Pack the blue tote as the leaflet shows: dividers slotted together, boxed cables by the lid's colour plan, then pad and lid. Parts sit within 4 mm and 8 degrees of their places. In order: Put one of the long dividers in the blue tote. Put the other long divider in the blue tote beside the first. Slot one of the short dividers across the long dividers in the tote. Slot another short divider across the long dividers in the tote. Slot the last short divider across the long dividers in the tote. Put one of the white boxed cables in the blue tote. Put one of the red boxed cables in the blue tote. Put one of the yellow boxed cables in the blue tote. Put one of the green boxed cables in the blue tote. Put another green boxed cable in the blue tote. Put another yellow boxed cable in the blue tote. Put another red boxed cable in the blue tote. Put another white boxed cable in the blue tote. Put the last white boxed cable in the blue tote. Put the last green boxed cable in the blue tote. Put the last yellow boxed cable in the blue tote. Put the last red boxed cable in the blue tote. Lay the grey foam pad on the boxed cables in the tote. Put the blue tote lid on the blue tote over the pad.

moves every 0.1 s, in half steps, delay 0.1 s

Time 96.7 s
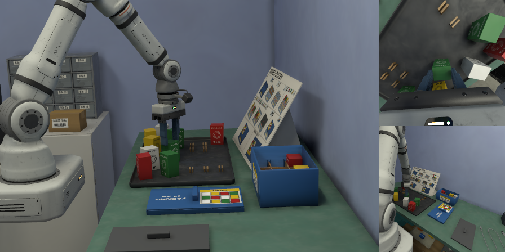C513 R478615699500600501437500422044e426490659

R500456500
R502426498
R507406495500498500500
R526406478500494500500
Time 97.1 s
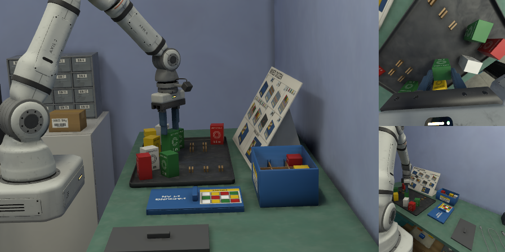C513 R478604699500600501437501422044e421487656

R547422460500490500500
R569446446500486500500
R579466437498482500500
R584484432498482500500
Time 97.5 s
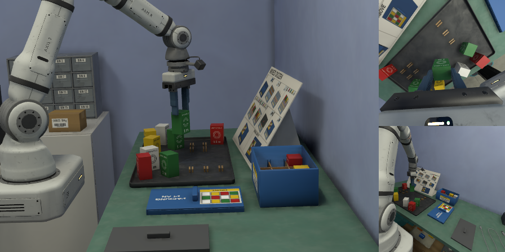C513 R489588690500600501444501417044e418484649

R586494432500482498500
R586500430500482498500
R584502430498482498500
R584502432500482498500
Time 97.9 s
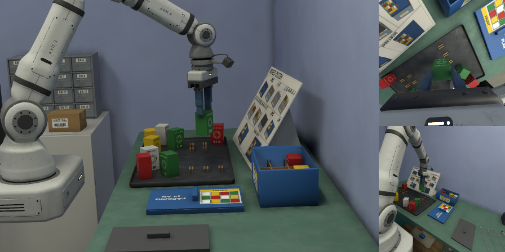C513 R510587673500600501458501409044e431489645

R584502432500482500500
R584500430500482500500
R586502430500482498500
R586502432500482498500
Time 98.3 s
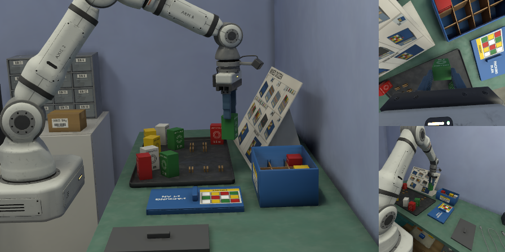C513 R526587660500600501469501405044e440494641

R584502432498482498500
R584502432498482498500
R584500430500482500500
R584500430500482500500
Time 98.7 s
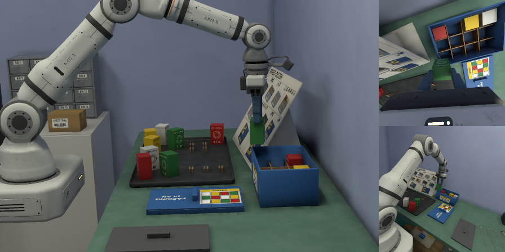C513 R545588646500600501483501402044e454504636

R582502433500482498500
R574502440500484498500
R562502451500486498500
R544502467
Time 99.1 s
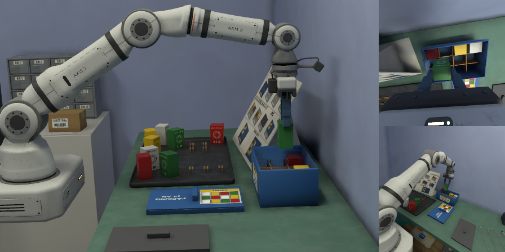C513 R563588631500600501497501400044e470524629

R526500478500496500500
R510498490
R504498497500498500500
hold
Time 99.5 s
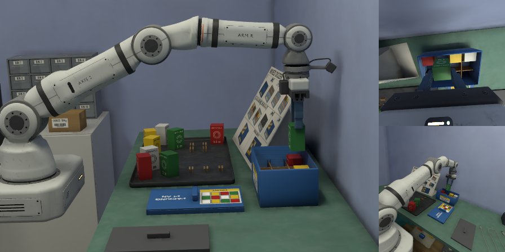C513 R567588628500600501499501400044e474531628

hold
hold
R500516500
R502532502498498500500
R504548501
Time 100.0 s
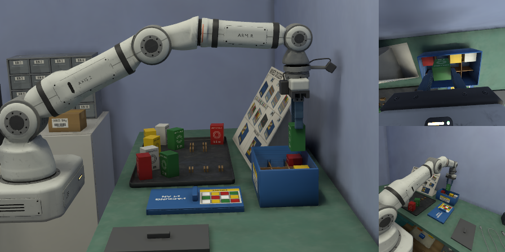C513 R567589628500600501499501400044e474531628

R506556501500500500500
R504560499
R502556500
R500550500500500500500
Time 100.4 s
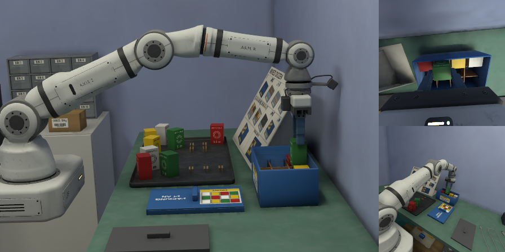C513 R568601628500600501500501400044e475535628

R498546500
R498536500
R500524500
R500512500
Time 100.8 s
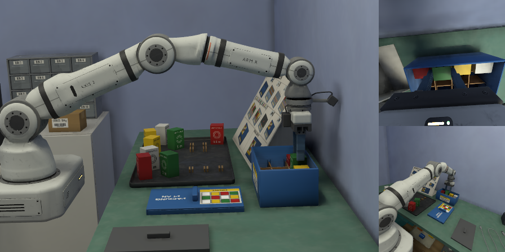C513 R568611628500600501499501400044e477537628

hold
hold
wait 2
R500498500500500500514
R500498500500500500508
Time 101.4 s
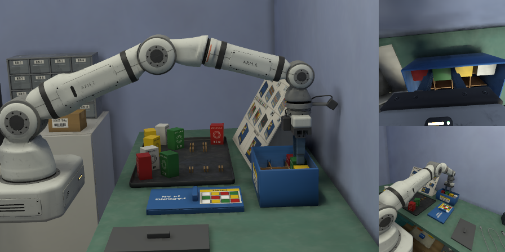C513 R568613628500600501499501400044e477537628

hold
hold
hold
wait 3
R498478500
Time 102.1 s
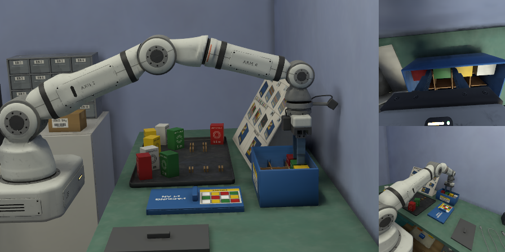C513 R568612628500600501499501400052e477537628

R491460504500502500500
R458454516500512500500
R423464532500524500500
R400478540500532500500
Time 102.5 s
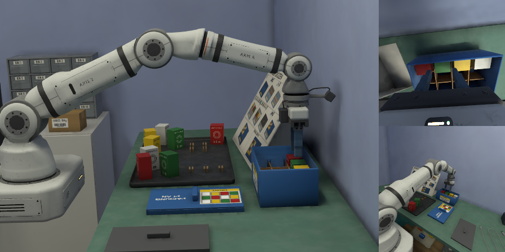C513 R562606631500600501493501400052e470524629

R394494543500534500500
R394504543500534500500
R392504544500532500500
R392504542500532502500
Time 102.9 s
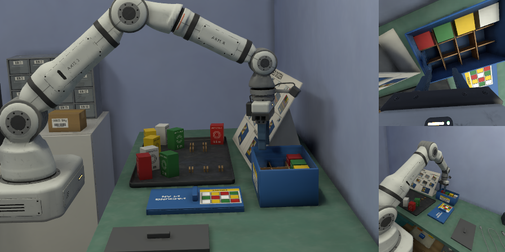C513 R540604640501600500469501405052e454504634

R394504543500534502500
R394506543500534502500
R394504543500534500500
R394504543502534500500
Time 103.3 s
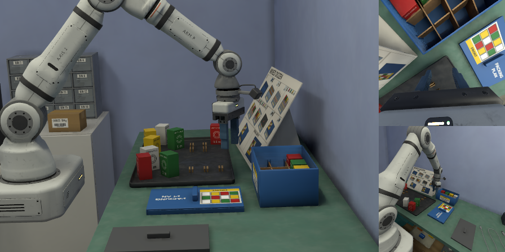C513 R520605648500600500449500414052e443495637

R394504543502534502500
R394506543500532502500
R396506543500532502500
R405504537500530502500
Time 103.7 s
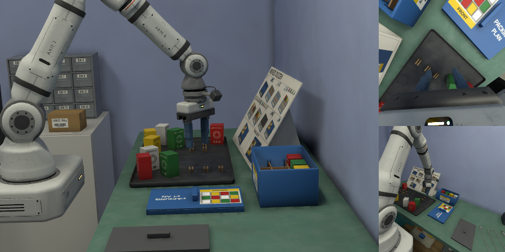C513 R497607657501600501429501430052e429487640

R421502532500526502500
R445502523500518500500
R468502514500510500500
R487500505
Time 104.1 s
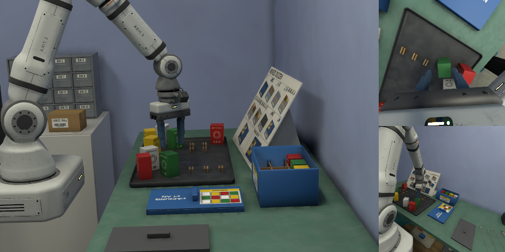C513 R480608664501600500417501445052e419483641

R496500501
hold
R500500500
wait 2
R500516500
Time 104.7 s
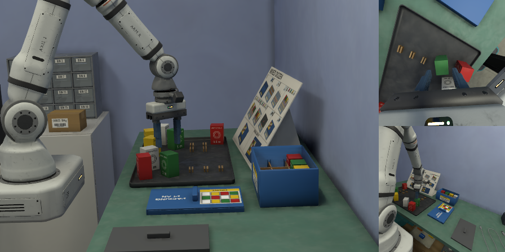C513 R478608664501600500416501446052e417482641

R500532498500502500500
R502534498
R502526498502500500460
R500514498502500500460
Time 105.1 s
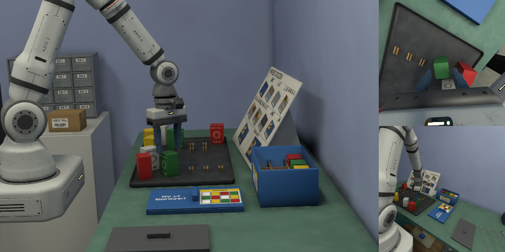C513 R478613664500600500415500447052e421484642

R500506500500500500460
R500502500500500500460
hold
hold
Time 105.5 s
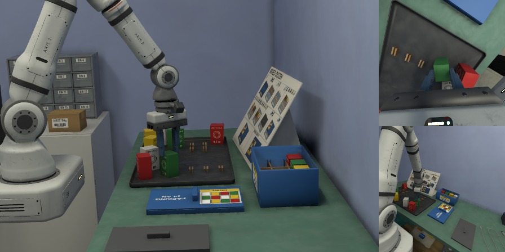C513 R478615664500600501416501447036e423485643

hold
hold
R500482500
R500460500
R500428500
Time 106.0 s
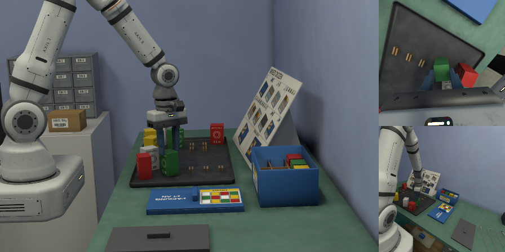C513 R478611664500600501415501447036e420483642

R505406495498502500500
R524406479498506500500
R546420462500510500500
R567446446500514502500
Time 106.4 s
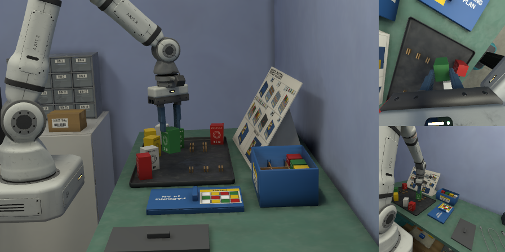C513 R483592660501600501413501450036e411480637

R577466438500516500500
R582484433500518500500
R582494431498518500500
R584500430498518498500
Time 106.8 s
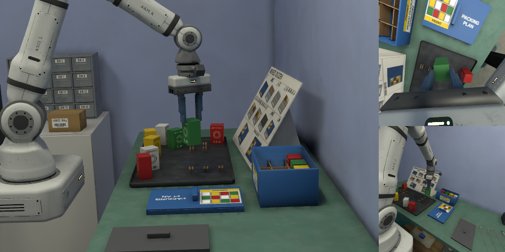C513 R500587646500600501408500461036e421483634

R584502430500518498500
R584502430500518498500
R584502430500518498500
R582502433498518500500
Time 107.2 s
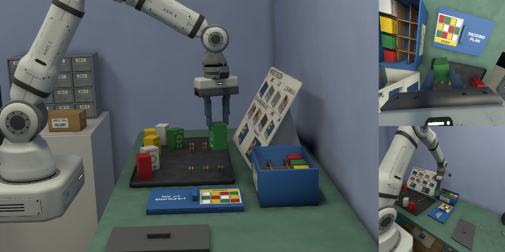C513 R517587633500600501404501472036e431488630

R582502431498518500500
R584502430500518498500
R584502432500518498500
R582502433500518498500
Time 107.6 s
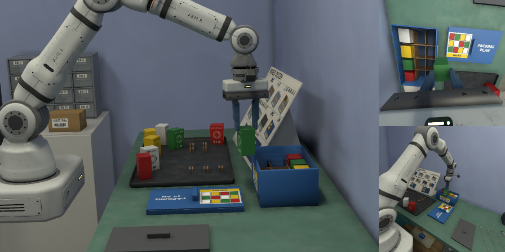C513 R537588616500600501401500487036e449500623

R580504433500518498500
R571502439500516500500
R560502451500512500500
R542500467498508498500
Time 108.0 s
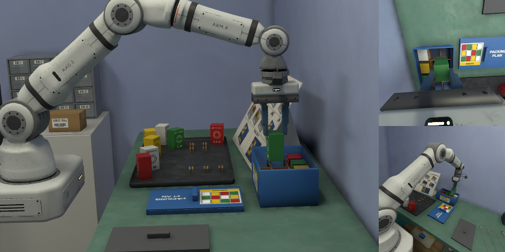C513 R552588604500600501400500499036e462514616

R524500479498506498500
R510498490
hold
hold
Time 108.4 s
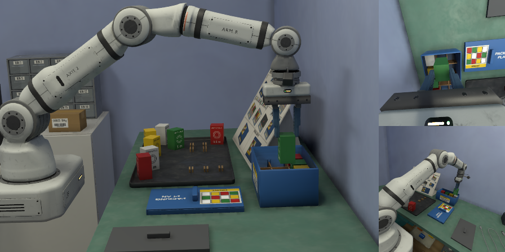C513 R556588601500600500400500502036e465518615

hold
hold
R498516500
R498534498502498500500
R499548496
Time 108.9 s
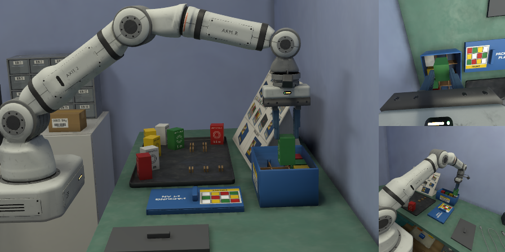C513 R556592601501600501400501501036e465518615

R499556496
R500558498
R500556498
R500550498
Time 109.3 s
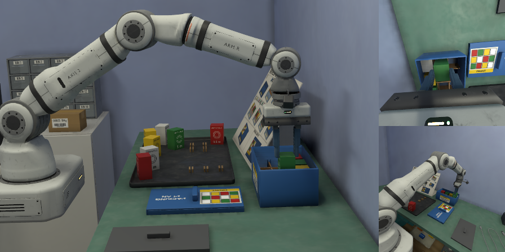C513 R556602600500600501400500501036e466521614

R498546498
R498536500
R500524500
R500512500
